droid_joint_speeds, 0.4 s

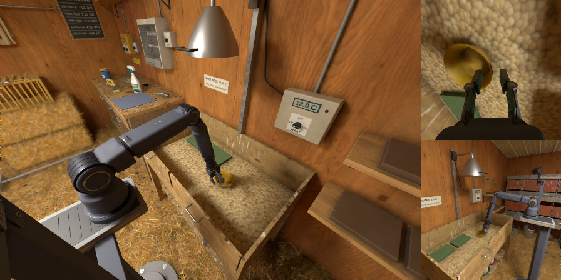R joints -7 78 -1 86 -50 4 -25, 591 37 65, 24 -4 -97, -96 16 -24, 36. Camera 167 -394 814, 53 61 -59, 76 -65 0

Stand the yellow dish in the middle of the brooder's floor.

[0.05, 0.24, 0.06, -0.28, -0.01, 0.06, -0.04, 0.62]
